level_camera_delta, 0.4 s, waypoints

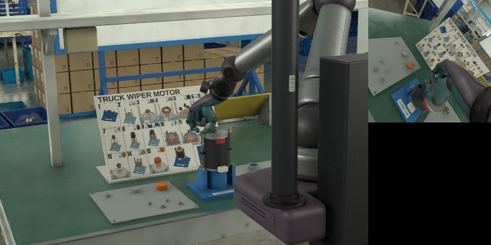R 38 482 1783, 0 100 1, -76 -1 65, 6, tips 18 32 106, 18 62 107, 6 44 74, -10 40 66, -21 40 59. Base. Camera 662, -1 24 97, 100 3 0

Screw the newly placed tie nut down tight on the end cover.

R501499502500443501499t500499500i500500500m500500500r500500499l500499501 B500500500
